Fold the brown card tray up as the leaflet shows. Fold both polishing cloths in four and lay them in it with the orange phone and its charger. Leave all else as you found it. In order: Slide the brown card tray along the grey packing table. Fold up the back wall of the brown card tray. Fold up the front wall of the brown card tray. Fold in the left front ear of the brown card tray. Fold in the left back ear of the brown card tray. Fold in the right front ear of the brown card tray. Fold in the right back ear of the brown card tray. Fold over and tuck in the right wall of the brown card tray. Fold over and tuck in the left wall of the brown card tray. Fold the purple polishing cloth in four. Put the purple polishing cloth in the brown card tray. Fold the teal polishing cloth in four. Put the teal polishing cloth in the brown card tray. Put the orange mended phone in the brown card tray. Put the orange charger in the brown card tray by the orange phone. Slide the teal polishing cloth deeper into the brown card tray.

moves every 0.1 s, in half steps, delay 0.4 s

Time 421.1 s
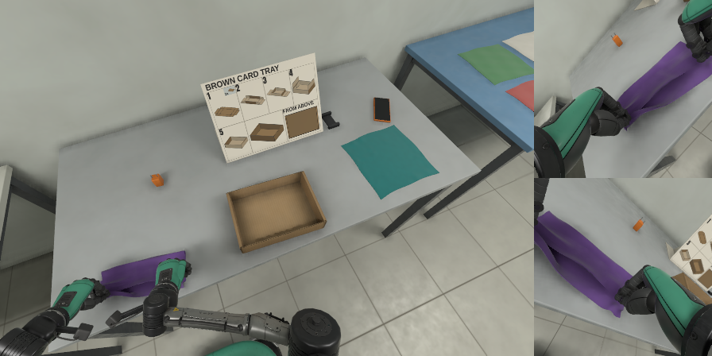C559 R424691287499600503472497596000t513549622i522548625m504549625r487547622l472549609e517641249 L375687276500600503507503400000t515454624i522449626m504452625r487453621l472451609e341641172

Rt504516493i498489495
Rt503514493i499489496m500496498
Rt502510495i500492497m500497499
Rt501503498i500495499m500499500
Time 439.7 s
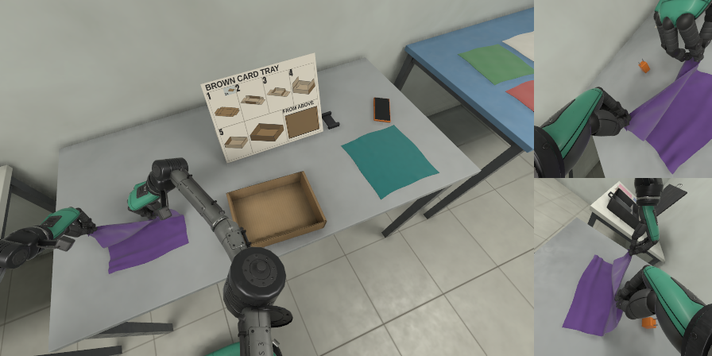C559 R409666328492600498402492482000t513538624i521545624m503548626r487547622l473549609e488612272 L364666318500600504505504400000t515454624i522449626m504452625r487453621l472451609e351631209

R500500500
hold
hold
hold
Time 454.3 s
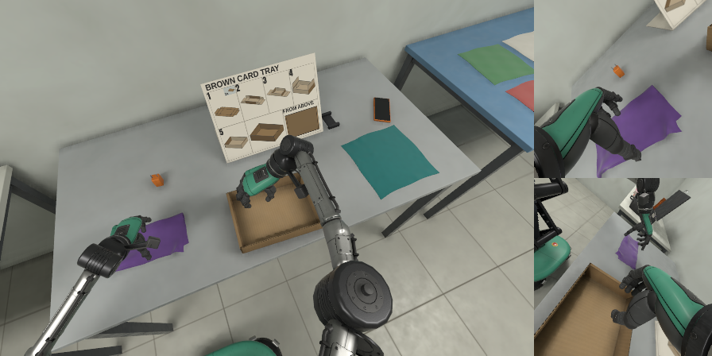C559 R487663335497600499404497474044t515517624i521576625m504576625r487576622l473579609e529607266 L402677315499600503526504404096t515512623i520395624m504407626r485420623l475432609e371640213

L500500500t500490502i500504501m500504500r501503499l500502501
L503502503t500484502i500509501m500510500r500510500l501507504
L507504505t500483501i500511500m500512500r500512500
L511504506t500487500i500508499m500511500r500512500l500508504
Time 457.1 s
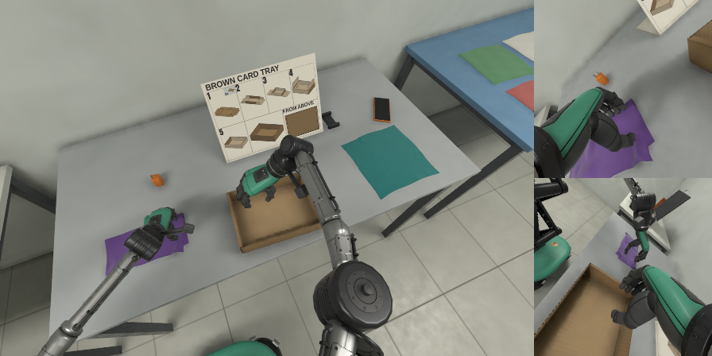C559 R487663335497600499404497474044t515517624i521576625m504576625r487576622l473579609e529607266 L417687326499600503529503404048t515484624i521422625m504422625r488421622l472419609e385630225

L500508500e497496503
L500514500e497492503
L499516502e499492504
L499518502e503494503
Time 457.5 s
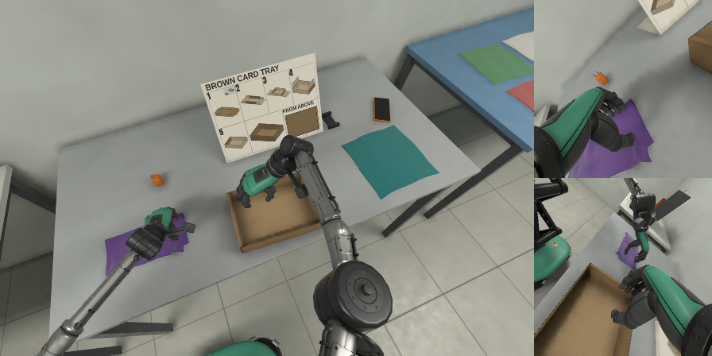C559 R487663335497600499404497474044t515517624i521576625m504576625r487576622l473579609e529607266 L417686326499600503530503405048t515484624i521422625m504422625r488421622l472419609e385630225

L501518503e505494504
L501518503e506492502
L502516501e506494502
L500514500e504494501
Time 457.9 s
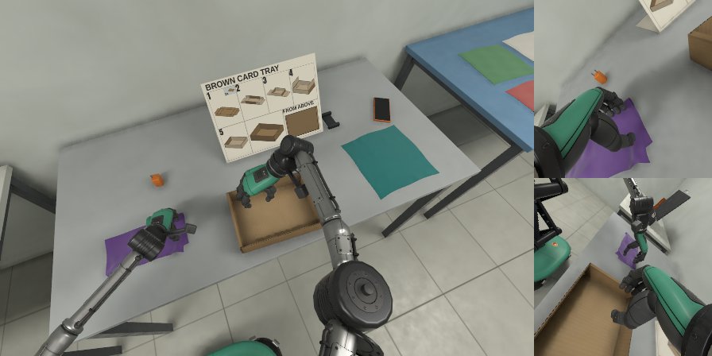C559 R487663335497600499404497474044t515517624i521576625m504576625r487576622l473579609e529607266 L418690326499600503530503405048t515484624i521422625m504422625r488421622l472419609e386629226

L500512500e503494503
hold
Lt501500501
hold
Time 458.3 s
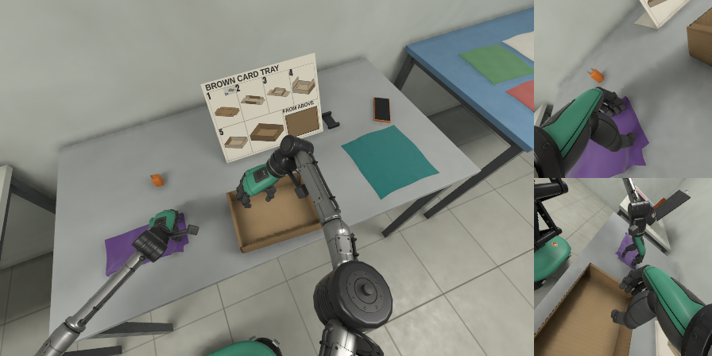C559 R487663335497600499404497474044t515517624i521576625m504576625r487576622l473579609e529607266 L418693326499600503530503405048t515484624i521422625m504422625r488421622l472419609e387627227

hold
L498510499502500501500t501495500i500505500m500505500r500505500l500504500
hold
Li500505500m500505500r500505500l500504500e494498500
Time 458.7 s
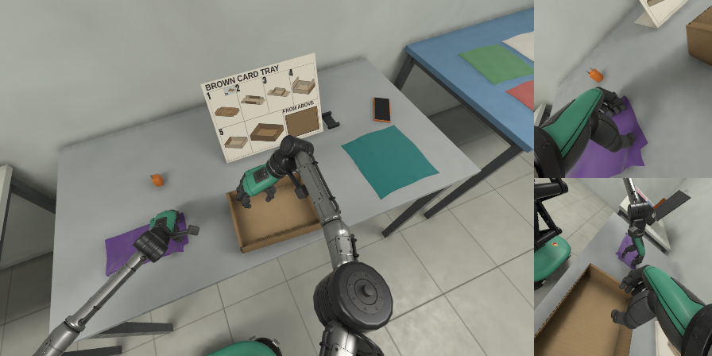C559 R487663335497600499404497474044t515517624i521576625m504576625r487576622l473579609e529607266 L418693326499600503530503405048t514485624i521422625m504422625r488421622l472419609e387626227

L496510499502500501500t501495500i500505500m500505500r500505500l500504500
L496510500504500501500i500505500m500505500r500505500l500504500e493496502
Lt501495500i500505500m500505500r500505500l500504500e493494502
Li500505500m500505500r500505500l500505500
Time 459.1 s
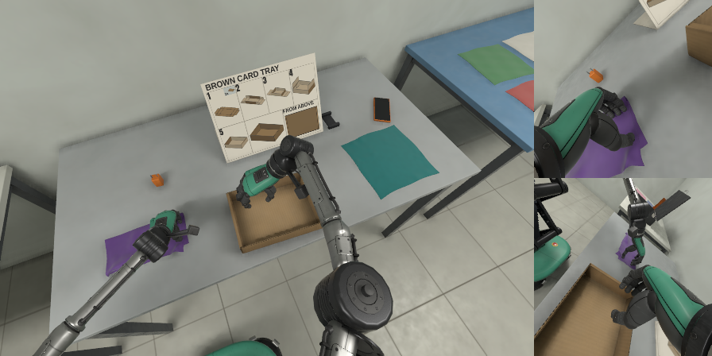C559 R487663335497600499404497474044t515517624i521576625m504576625r487576622l473579609e529607266 L418693326499600503529503404042t514483624i521426625m504427625r488426622l472423609e387626228

L496510499502500501500t501495500i500505500m500505500r500505500l500505500
L496510499504500501500t501495500i500505500m500505500r500505500l500505500e495500502
Lt501494500i500505500m500505500r500505500l500505500e495494502
Li500505500m500505500r500505500l500506500
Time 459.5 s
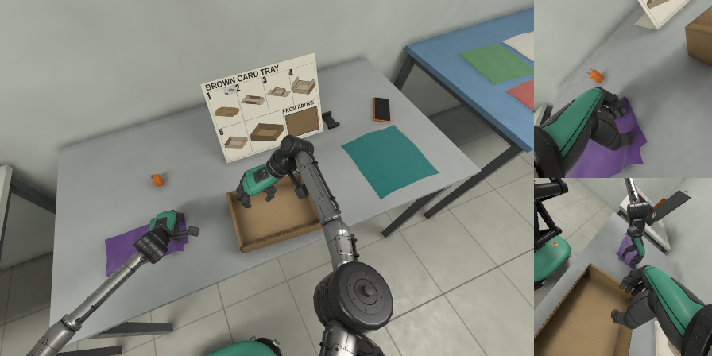C559 R487663335497600499404497474044t515517624i521576625m504576625r487576622l473579609e529607266 L418693326499600504529504404034t514482624i521432625m504433625r488432622l472428609e385625228

Lt501494500i500505500m500505500r500505500l500506500
L496512499504500501500t501494500i500505500m500505500r500505500l500506500e495500502
Lt501494500i500506500m500505500r500505500l501506500e496500500
Lt501494500i500506500m500505500r500505500l501506500
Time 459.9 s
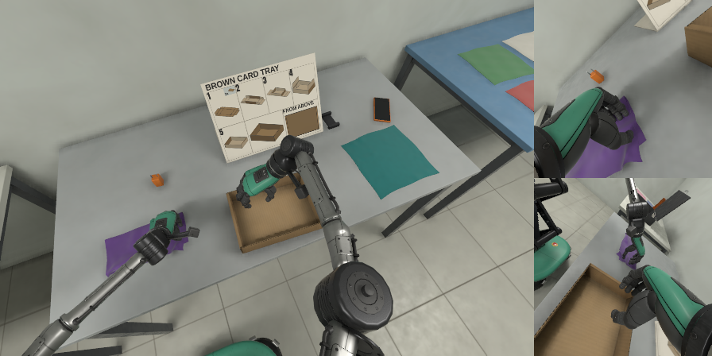C559 R487663335497600499404497474044t515517624i521576625m504576625r487576622l473579609e528607266 L418693326499600506529506405024t514478624i521439625m504439625r488438622l472435610e384623229

L497512501502498501500t501494500i500506500m500505500r500505500l500506500
R499502502 Lt501494500i500506499m500505500r500505500l500506500
Lt501494500i500507499m500505500r500505500l500506500
L496512499503500503500t501494500m500505500r500505500l500505499
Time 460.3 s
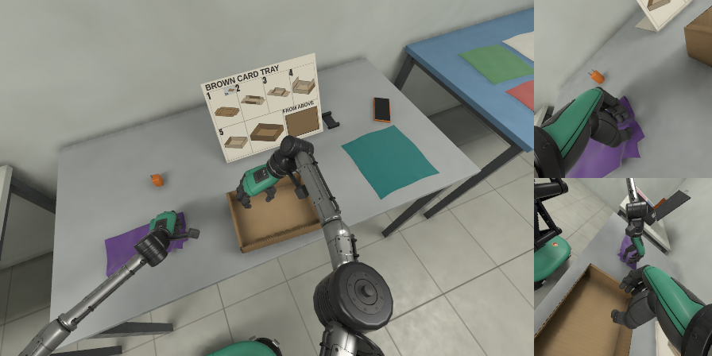C559 R487663335497600499404497474044t515517624i521576625m504576625r487576622l473579609e528607266 L418693326499600507529507405012t514472624i521445626m504445625r488444622l473443610e383623229

Lt501498500i500502500m500501500r500504500
L496512499502500501500t503482494i499510496m500505497
Lt505466485i498519491m501509495
L496510500502500501500t507457476i497525487m501512493
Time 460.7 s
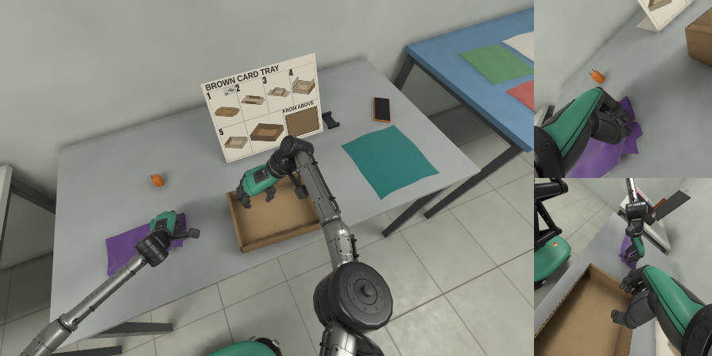C559 R487663335497600499404497474044t515517624i521576625m504576625r487576622l473579609e528607266 L418693327498600508530508405002t514468624i521451625m504451626r487450622l472450610e384623229

hold
Lm500512493
Li497524486m501513493
Lt508460477
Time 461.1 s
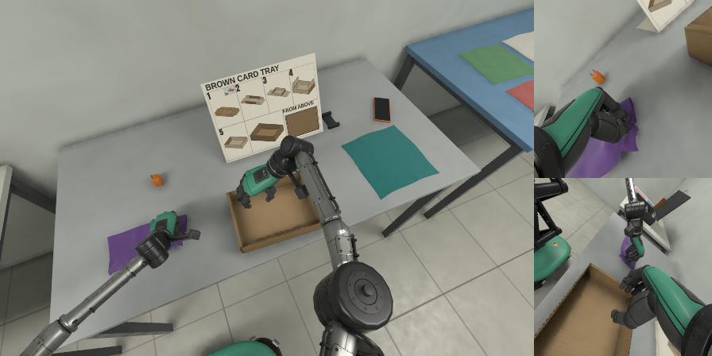C559 R487663335497600499404497474044t515517624i521576625m504576625r487576622l473579609e528607266 L418693327497600510529510405000t514463624i521451625m505452625r487453622l472451609e383623229

hold
hold
L494500498501500498500
L493492497500500496500
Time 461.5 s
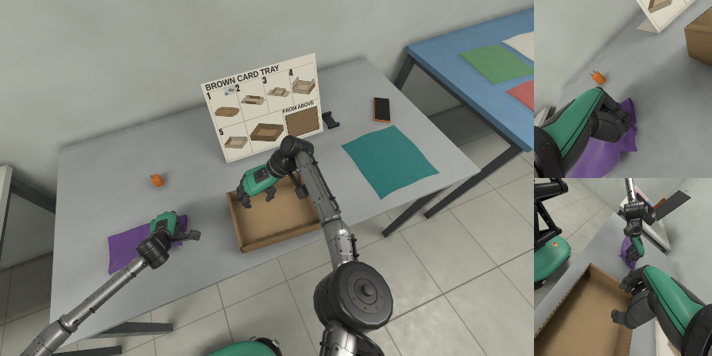C559 R487663335497600499404497474044t515517624i521576625m504576625r487576622l473579609e528607266 L418693327497599510529510405000t513461623i521451625m504453625r487453622l472451609e383623229

L493484497500500496500
L493478497500500496500
L495478496500500496500
L494478498500500496500
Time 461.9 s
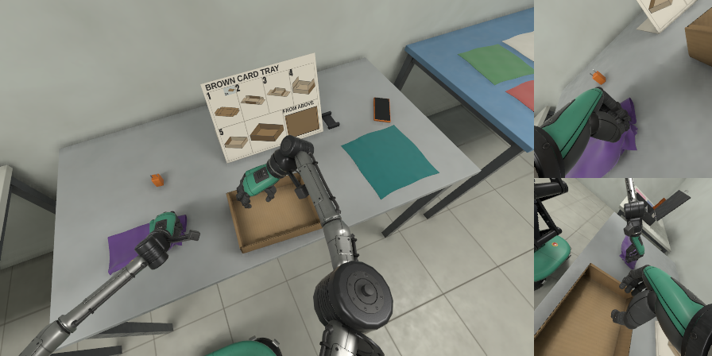C559 R487663335497600499404497474044t515517624i521576625m504576625r487576622l473579609e528607266 L417693326499600510529510405000t514461623i521451625m504452625r487453622l472451609e381623228

L494480498500500494500
L491482496500500494500
L491484495
L491484495501500496500
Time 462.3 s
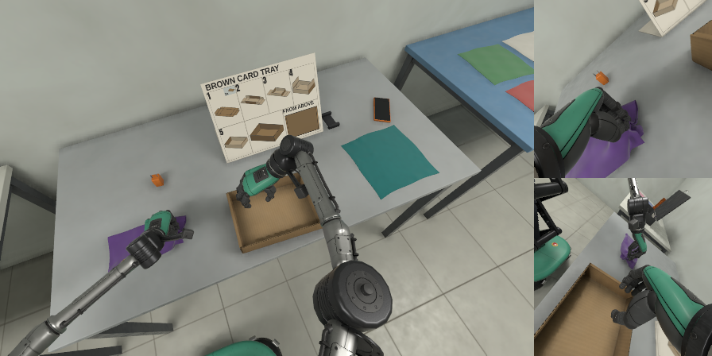C559 R487663335497600499404497474044t515517624i521576625m504576625r487576622l473579609e528607266 L416688326502600510530509405000t514461623i521451625m503452625r487453622l472451609e377623228

L491484496500500494500
L491484496500500494500
L493484497500500494500
L493484495
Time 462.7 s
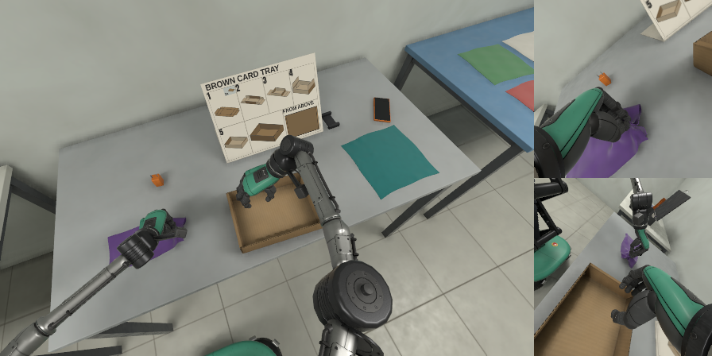C559 R487663335497600499404497474044t515517624i521576625m504576625r487576622l473579609e528607265 L415685325505599510530508405000t514461623i521451625m503452625r487453622l472451609e372622227

L491484495500500496500
L493484495500500496500
L494490498
L498496499501500498500
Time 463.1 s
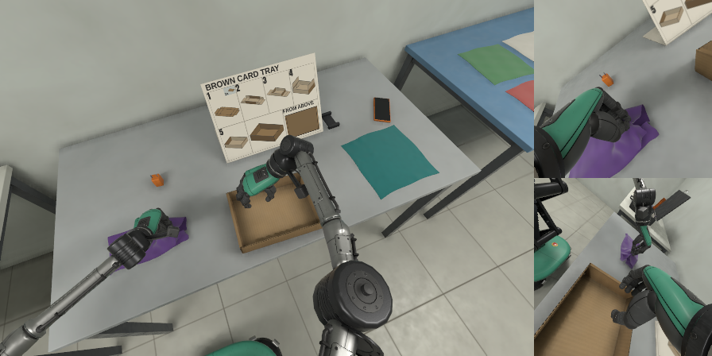C559 R487663335497600499404497474044t515517624i521576625m504576625r487576622l473579609e528607265 L413682324509599510530507405000t514461623i521451625m503452625r487453622l472451609e369622226

hold
hold
hold
hold
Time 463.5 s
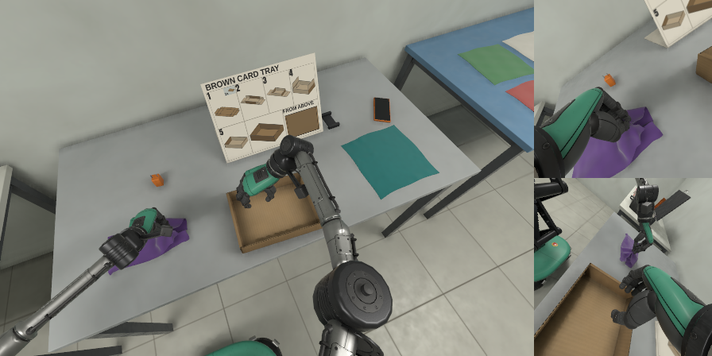C559 R487663335497600499404497474044t515517624i521576625m504576625r487576622l473579609e528607265 L412680324511599510530507405000t514461623i521451625m503452625r487453622l472451609e366622225

L504504501499500502500
L509508505498500506500
L511510506498500506500
L511510506500500506500
L511510506500500506500
L511510506498500506500
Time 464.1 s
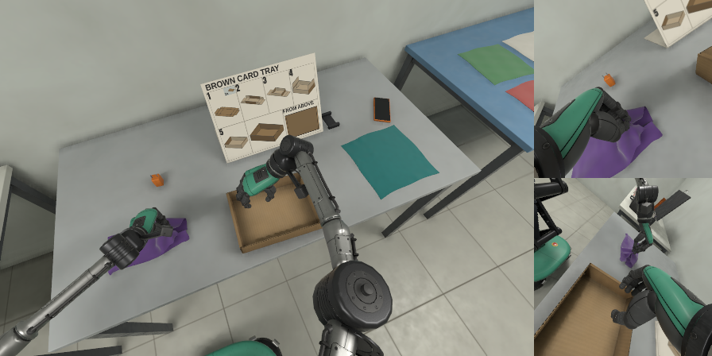C559 R487663335497600499404497474044t515517624i521576625m504576625r487576622l473579609e528607265 L413681324510599510530506405000t514461623i521451625m503452625r487453622l472451609e368622226

L511508506498500506500
L511510506500500506500
L508510507500500506500
L504514506
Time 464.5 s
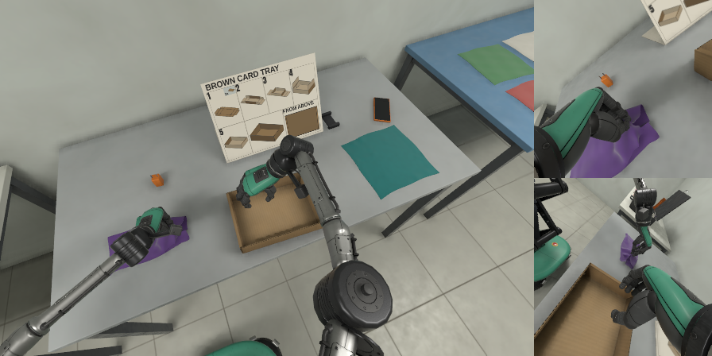C559 R487663335497600499404497474044t515517624i521576625m504576625r487576622l473579609e528607265 L415683326506599508530506405000t514461623i521451625m503452625r487453622l472451609e373622227

L504514506499500504500
L505514504499500504500
L505512504499500504500
L502514505499498504500
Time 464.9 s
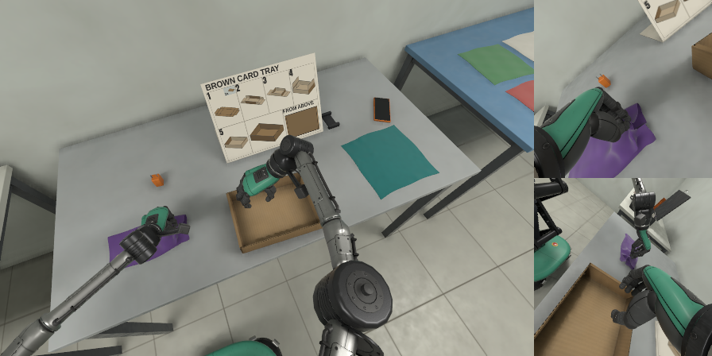C559 R487663335497600499404497474044t515517624i521576625m504576625r487576622l473579609e528607265 L416686327502600508530507405000t514461623i521451625m503452625r487453622l472451609e377621229

L504514506
L505514504500500504500
L504514501
L503514499
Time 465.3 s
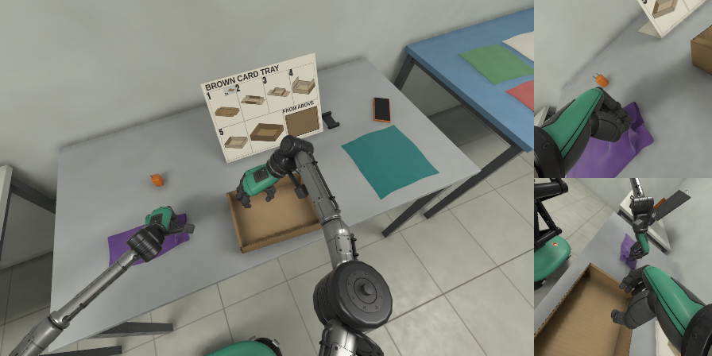C559 R487663335497600499404497474044t515517624i521576625m504576625r487576622l473579609e528607265 L417688328500600507530507405000t514461623i521451625m503452625r487453622l472451609e382622229

L501514496
L501512496
L501508498
hold
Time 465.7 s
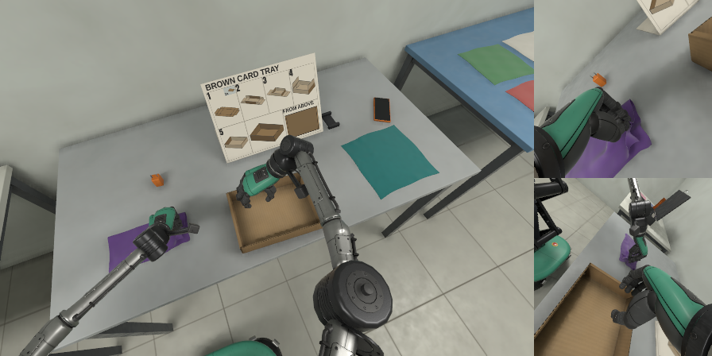C559 R487663335497600499404497474044t515517624i521576625m504576625r487576622l473579609e528607265 L418691329498600507529507405000t514461623i521451625m503452625r487453622l472451609e386622230

hold
hold
L503494499496500499500
L504490500t507462479i497525487
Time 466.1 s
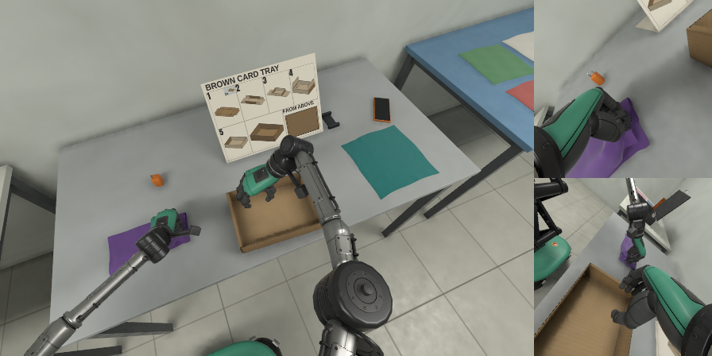C559 R487663335497600499404497474044t515517624i521576625m504576625r487576622l473579609e528607266 L418693328498600507529507405000t514461623i521451625m503452625r487453622l472451609e386623229

L504490501t505474487i498514493m501504496r499494501l498494501e498490506
L502494501498500499500t502499498i500492500m500488499r500487501l498484502
Lt501517501i500479500m500479501r500477500l500478501
Lt501521502i499479500m501483500r500482500
Lt501520502i499481499m501485500r501491499
Lt500508501i499493500r500495499l501494499
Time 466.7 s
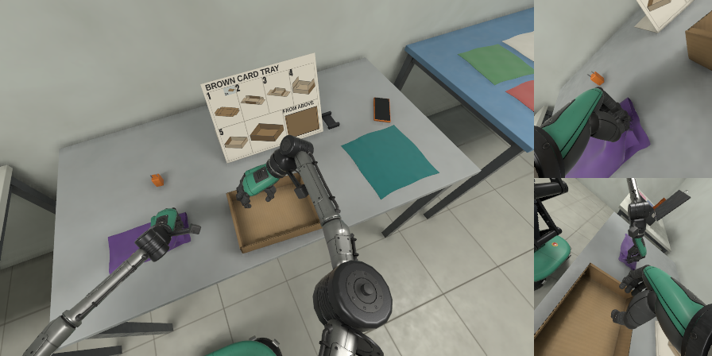C559 R487663335497600499404497474044t515517624i521576625m504576625r487576622l473579609e528607266 L419692328498600505529506405000t514460623i522450625m504451625r487450622l471448609e386621230

Lt500501500m500496500l501496499
Lr500497500
hold
L500500500498500499500
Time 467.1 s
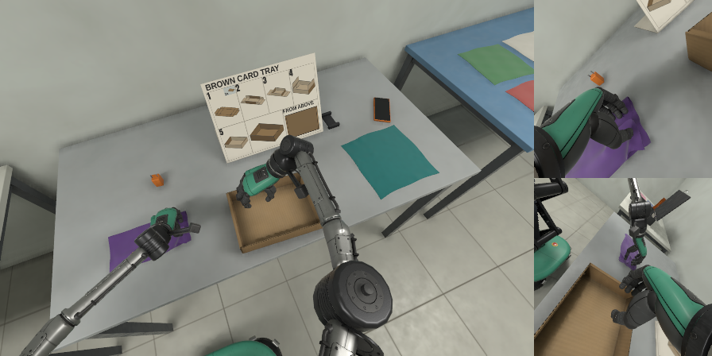C559 R487663335497600499404497474044t515517624i521576625m504576625r487576622l473579609e529607266 L419692328499600504529505405036t515479624i521427625m504430625r488431622l471428610e386621230

hold
L500498500
hold
hold
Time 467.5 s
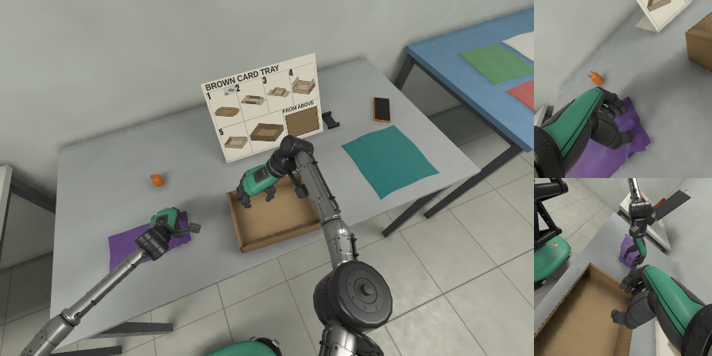C559 R487663335497600499404497474044t515517624i521576625m504576625r487576622l473579609e528607265 L419692328499600504529504405037t515479624i521427625m504428625r488427622l472425609e387621230

hold
L498498499t500503500i500497500m500497500r500497500l500497500
L497492497500504500500t500509500i500492500m500491500r500491500l501494500
L495484496500508500500t500509500i500491500m500491500r500490500l500491500
L493482495500510500500t500507500
L494482493498510499500
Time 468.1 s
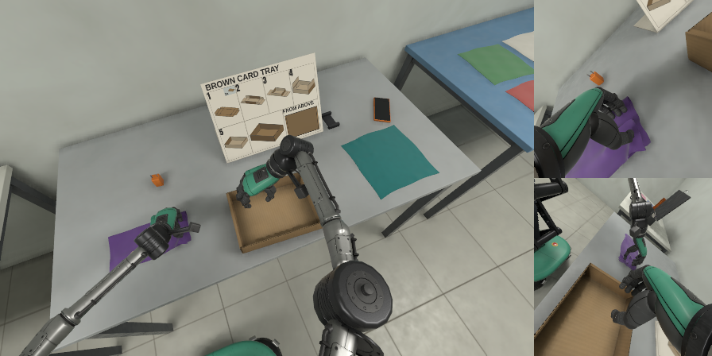C559 R487663335497600499404497474044t515517624i521576625m504576625r487576622l473579609e528607265 L419692328499600504529504404037t515479624i521427625m504427625r488427622l472424609e387621230

L494482493498510499500
L494480493500510500500
L493482495500510500500
L494482493500510500500
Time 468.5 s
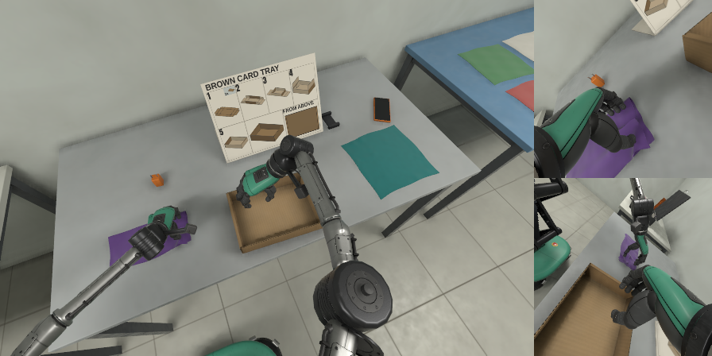C559 R487663335497600499404497474044t515517624i521576625m504576625r487576622l473579609e528607266 L418688327499600503523504403055t515488624i521418625m504418625r488417622l472416609e381621230

L494482493500510500500
L493482495500508500500
L497488497
hold
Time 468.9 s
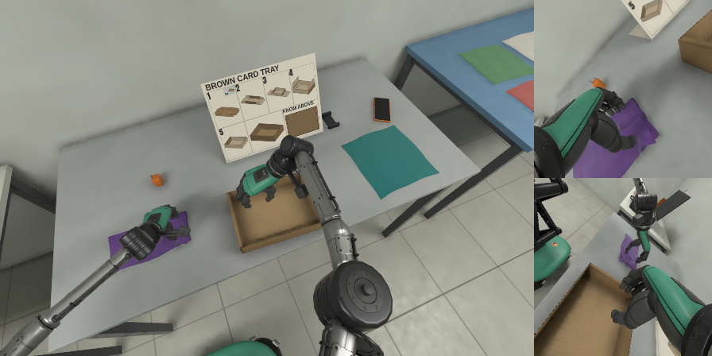C559 R487663335497600499404497474044t515517624i521576625m504576625r487576622l473579609e528607266 L417685326499600503516504401056t515489624i521418625m504418625r488417622l472416609e376620229

hold
hold
L494500498500510500500t500505500i500495500m500495500r500495500l500495500
L489502496500518500500t500511500i500489500m500489500r500490500l500490498
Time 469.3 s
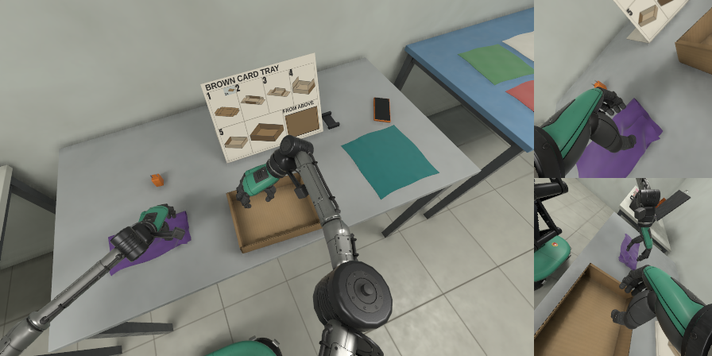C559 R487663335497600499404497474044t515517624i521576625m504576625r487576622l473579609e528607266 L416682325499600504513504401056t515489624i521418625m504418625r488417622l472416609e373619229

L484502492498522499500t500515500i500485500m500484500r500485500l500487496
L482504491498526499500t500517499i500483499m500483500r500483500l500487494
L480504490500530500500t500514499i500487499m500486500r500489500l500490495
L478504490500532500500r500492499l500494497
L477504487498534499500l500498499e467492490
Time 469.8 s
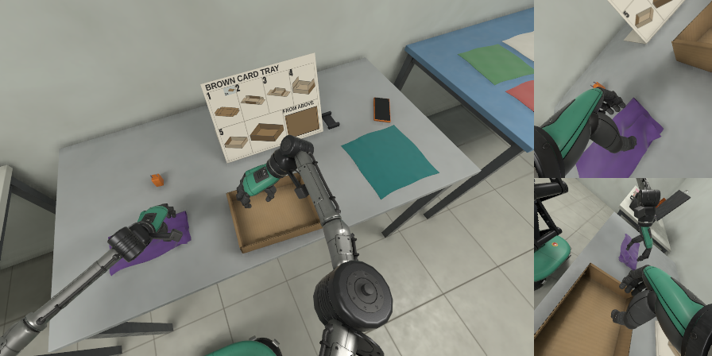C559 R487663335497600499404497474044t515517624i521576625m504576625r487576622l473579609e528607265 L414683325500600503503503400076t515498624i521407626m504408625r488407622l472406607e370620228

L475506486498536499500r500497500l500499500e471490491
L473506486498538499500
L473506488497538501500
L473506488497538501500
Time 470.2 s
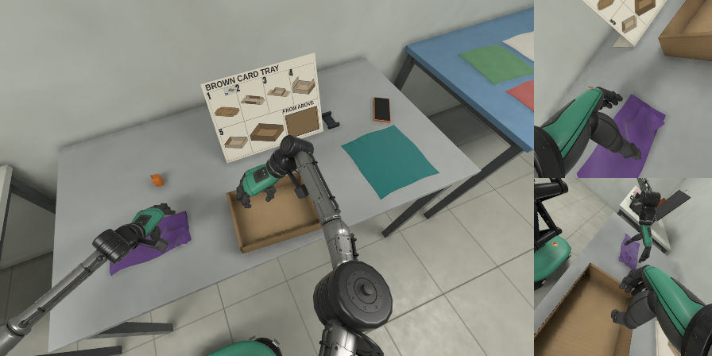C559 R487663335497600499404497474044t515517624i521576625m504576625r487576622l473579609e528607265 L410684323500600503481503402096t515512623i521396625m504394625r488394621l472396602e363619225

L475504486498540499500
L475506488498540499500
L475506488500538500500
L477504487500536500500
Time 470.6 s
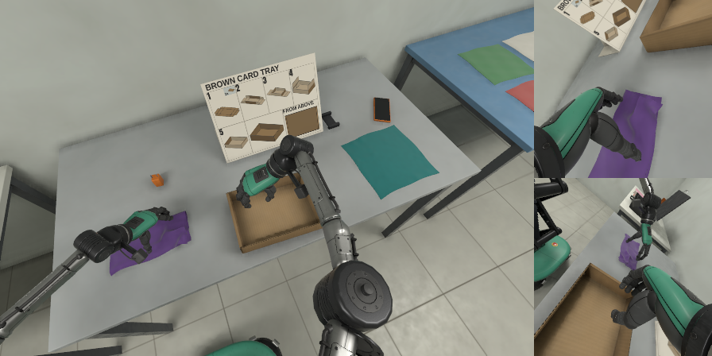C559 R487663335497600499404497474044t515517624i521576625m504576625r487576622l473579609e528607265 L404685320500600501455501411096t515512623i521396625m504394625r487393622l472397603e359618224

L477504487500534500500
L480504490500532500500
L482504491497528501500
L484502492497526501500
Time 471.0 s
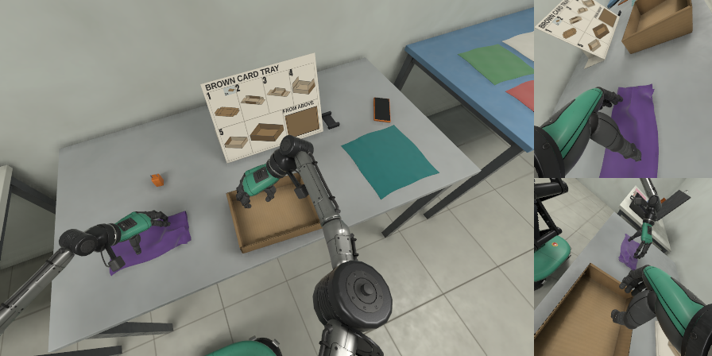C559 R487663335497600499404497474044t515517624i521576625m504576625r487576622l473579609e528607266 L400686318500600501436501423096t515512623i521396625m504394625r487393622l472397603e359620223

L488502493500522500500
L491508496500512500500
L496512499
L500516500
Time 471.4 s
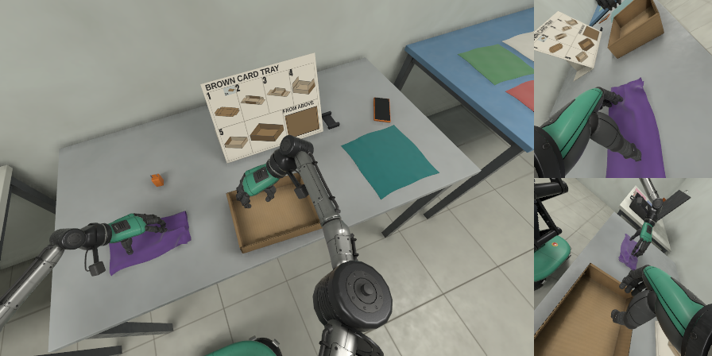C559 R487663335497600499404497474044t515517624i521576625m504576625r487576622l473579609e528607266 L396687316500600500421500439096t515512623i521396625m504394625r487393622l472397603e361620224

L500520500
L501522498
L501520498
L498518499
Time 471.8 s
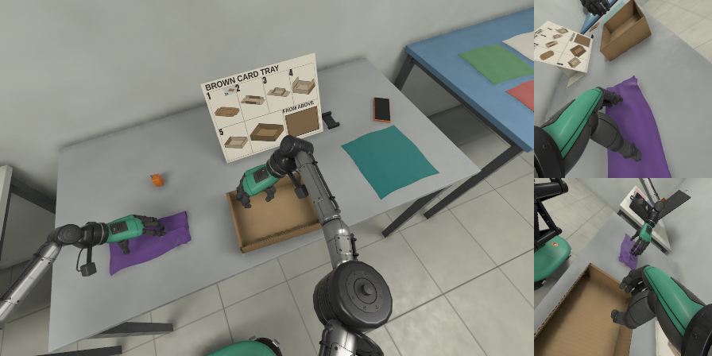C559 R487663335497600499404497474044t515517624i521576625m504576625r487576622l473579609e528607266 L394689315500600500416500445096t515512623i521396625m504394625r487393622l472397603e364620225

L500514500
L500510500
hold
hold
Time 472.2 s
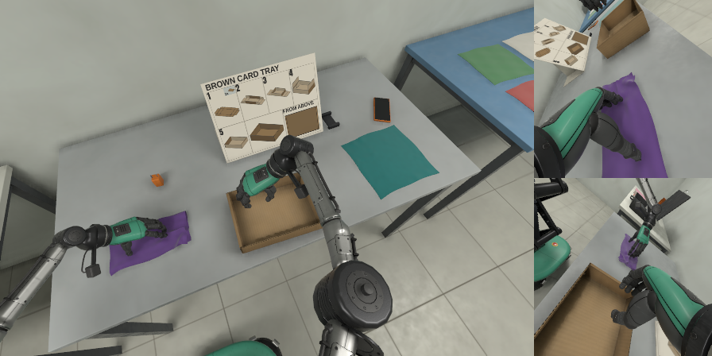C559 R487663335497600499404497474044t515517624i521576625m504576625r487576622l473579609e528607266 L395693315500600500416500445096t515512623i521396625m504394625r487393622l472397603e366622225

Lm499500501
hold
L499508497
hold
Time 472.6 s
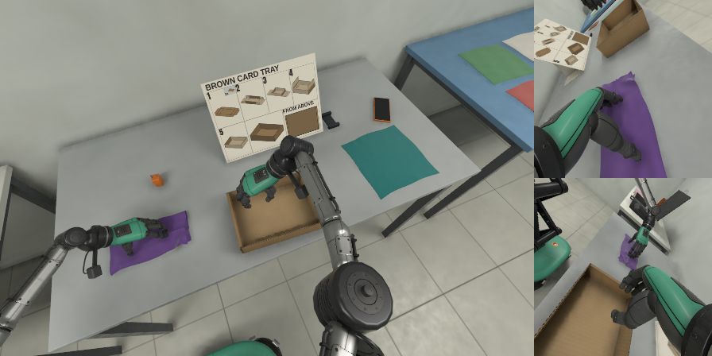C559 R487663335497600499404497474044t515517624i521576625m504576625r487576622l473579609e528607266 L395694315501600501416502445096t515512623i521396625m505394625r487393622l472397603e367622225

Lm499500501
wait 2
Lt501500500
L499508497497498503500
L498508495497492503500
L497508492497486503500
L493508489497482503500e464504482
L492508486497478503500m498503501e461502479
L490508486497476503500e462502475
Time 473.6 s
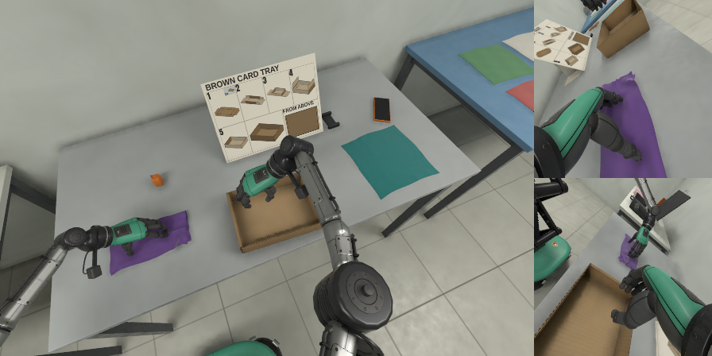C559 R487663335497600499404497474044t515517624i521576625m504576625r487576622l473579609e528607266 L395694315501600501417502444096t515512623i521396625m504393625r487393622l472397603e365622224

L491508484497472501500m499506501e464500476
L492508482497472501500
L490508481497470503500m500507501
L490508481497470501500t499500500
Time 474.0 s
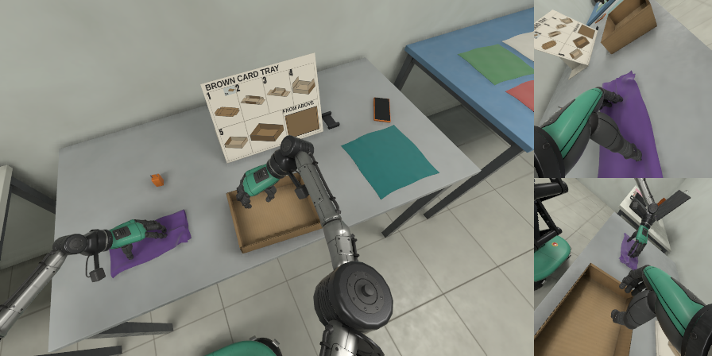C559 R487663335497600499404497474044t515517624i521576625m504576625r487576622l473579609e529607265 L394694313501600501425501434096t516512623i521396625m504390625r487393622l472397603e358623220

L490508481497470501500m500506501
L490508481497470501500m500506501
L492508482497470501500
L492508482497470501500t501500500
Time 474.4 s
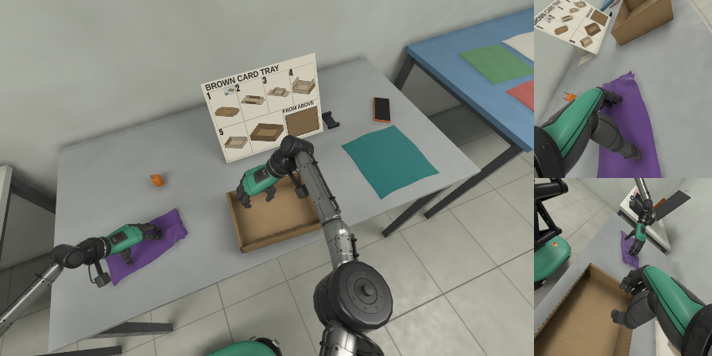C559 R487663335497600499404497474044t515517624i521576625m504576625r487576622l473579609e528607266 L393693311500600501439501421096t516512623i521396625m504392625r487393622l472397603e351622215

L492508482496472500500
L491508484496474500500
L493508485497476501500m500504502
L494508487497480501500
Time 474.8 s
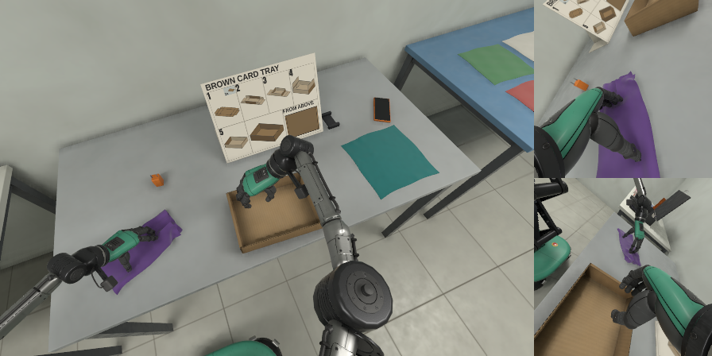C559 R487663335497600499404497474044t515517624i521576625m504576625r487576622l473579609e528607266 L391694308501600502456502410096t514512623i521396625m504394625r487393622l472397603e346622212

L493508489496484500500e497500497
Lt501499500m499505501
hold
hold
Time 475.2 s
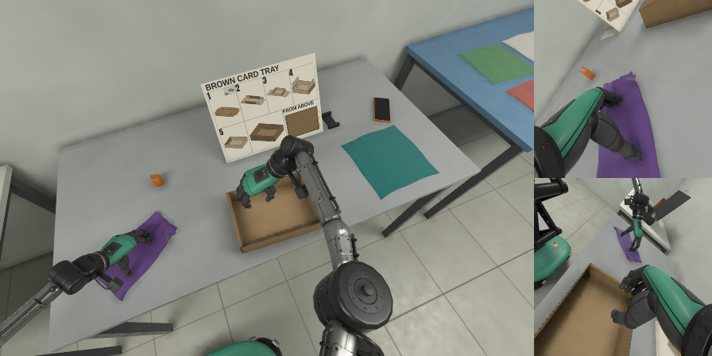C559 R487663335497600499404497474044t515517624i521576625m504576625r487576622l473579609e528607266 L390693305501600502472502404096t515512623i521396625m504394625r487393622l472397603e344624209

Lt500501500
hold
Lm499504501
hold
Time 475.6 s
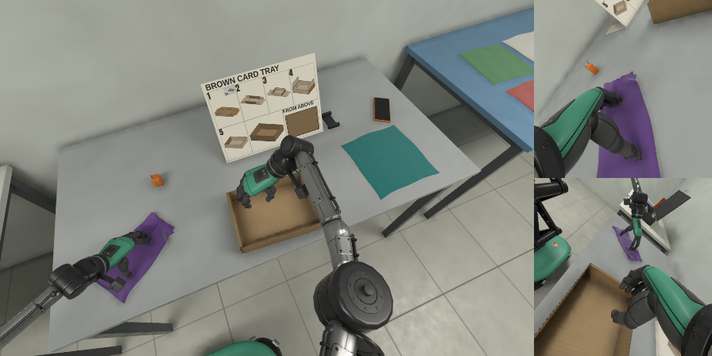C559 R487663335497600499404497474044t515517624i521576625m504576625r487576622l473579609e528607266 L389693305501600502477502403096t515513623i521396625m504394625r487393622l472397603e344623209

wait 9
Lm499503501
hold
hold
L499510491496492500500
L498510489496486500500
L497510484496482500500
R500500500 L498508482496480500500m499505501
L498508482497478501500
L498508482497476501500t499499500
